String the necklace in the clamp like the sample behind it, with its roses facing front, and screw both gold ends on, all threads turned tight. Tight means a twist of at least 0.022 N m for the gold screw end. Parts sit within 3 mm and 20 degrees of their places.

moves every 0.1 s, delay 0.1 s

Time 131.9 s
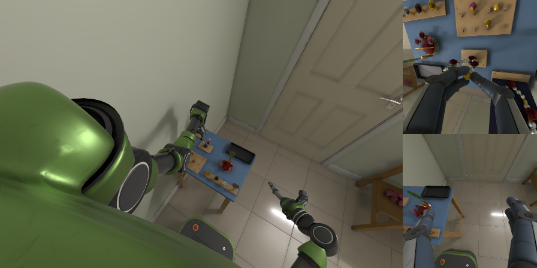C556 R595689296532564570591500459126t500425646i512574647m488574647e528654192 L497719397522595477434532568000t500509646i512490647m488492647e471645317 E532556

L504499501501560500500
L504499500501548500500
L503499499501537500500
L502500499501523499500
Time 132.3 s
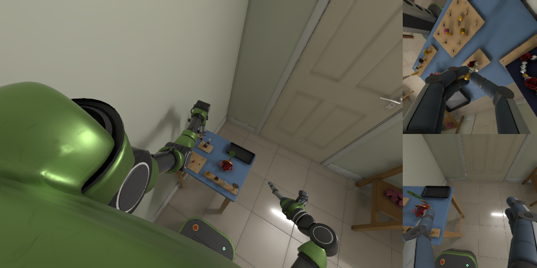C556 R594689296532564570591500459126t500425646i512574647m488574647e528654192 L498719398502595468493532595000t500508645i512490647m488492647e472644318 E532556

L501500499501512499500
hold
hold
L499499499
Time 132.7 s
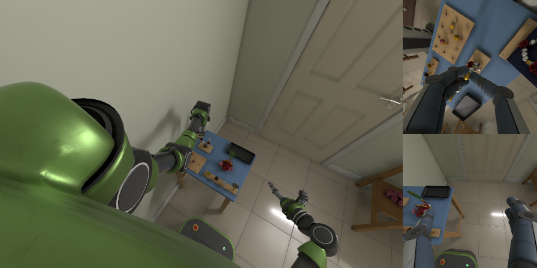C556 R595689296532564570591500459126t500425646i512574647m488574647e528654192 L499719398496595469512531594000t500508645i512489647m488492647e472644318 E532556

hold
Lt500495498i500503499m500502499
Lt500501499i500500499m500498499
Lt500507500i500496500m500493500
Lt500509500i500495500m500492500
Lt500508500i500494500m500492500
